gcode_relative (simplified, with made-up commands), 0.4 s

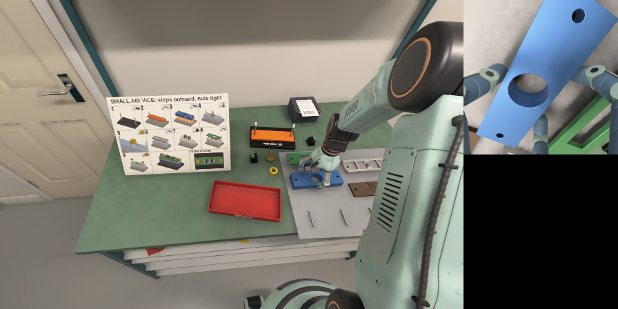R 434 -152 34, -1 0 -100, 100 0 -1, 73, tips 0 -48 147, 37 22 147, -38 22 147. Base. Head -5 52. Camera 43 203 700, 61 -5 -79, -9 -100 0

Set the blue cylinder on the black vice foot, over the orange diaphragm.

G91 G1 X0.2 Y-0.1 Z-0.8 A0.0 B0.1 C-0.4 S48.4
M100 (thumb) 0.0 11.6 -2.1
M100 (index) -8.7 -5.1 -3.3
M100 (middle) 9.3 -5.8 -3.4
